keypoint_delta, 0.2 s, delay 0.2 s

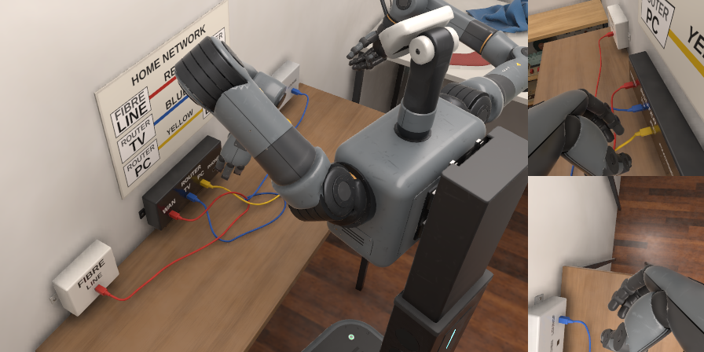R 262 905 1380, -84 46 -30, 36 87 33, 25, tips 17 26 123, 25 68 125, 6 67 124, -13 40 67. L -84 924 973, -20 87 44, 38 -35 86, 26, tips 17 -25 124, 25 -67 124, 6 -68 124, -13 -40 67. Base. Camera 1077, 0 71 71, 100 0 0

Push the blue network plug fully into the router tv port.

R500500500498496499502504502t500500500i500500500m500500500r500500499 L469524484463519452462493456t500500500i500500500m500500500r500500499 B500500500
